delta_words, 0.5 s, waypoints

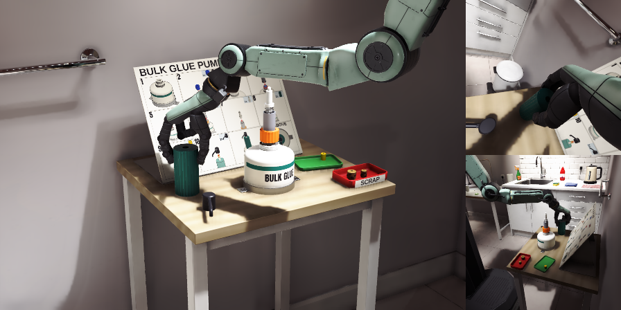R -114 516 1426, 0 100 0, -96 0 29, 49, tips 19 22 149, 31 90 150, 8 90 150, -14 50 70. Camera 607, 0 34 94, 100 1 0

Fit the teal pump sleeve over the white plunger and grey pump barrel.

R right 10 up 58 away 2 ccw 2 close 15t501516497i499492499m500493498r500501497
